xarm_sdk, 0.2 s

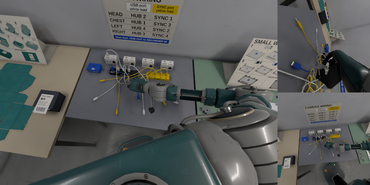R 443 -114 83, 58 -14 -81, 40 91 13, 5, tips 19 33 106, 20 60 108, 7 45 62, -10 43 56, -22 42 51. Base. Head -18 65. Camera 109 -23 741, 39 -13 -91, -31 -95 0
arm.set_servo_cartesian([442.6, -114.4, 82.6, 170.5, 35.2, 150.6])
arm.set_gripper_position(42)
arm.move_thumb(18.6, 32.8, 106.3)
arm.move_index(19.8, 59.9, 108.5)
arm.move_middle(6.5, 45.2, 62.1)
arm.move_ring(-9.8, 42.6, 55.7)
arm.move_little(-22.1, 41.8, 50.8)
base.move(0.0, 0.0, 0.0)
head.move(-18.1, 65.4)

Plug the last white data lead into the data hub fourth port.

arm.set_servo_cartesian([468.2, -116.3, 82.5, 167.8, 44.9, 146.8])
arm.set_gripper_position(0)
arm.move_thumb(19.9, 49.0, 97.1)
arm.move_index(21.9, 42.9, 97.5)
arm.move_middle(6.6, 44.9, 62.6)
arm.move_ring(-9.9, 42.5, 55.8)
arm.move_little(-21.8, 41.8, 50.9)
base.move(-0.1, -0.1, 0.0)
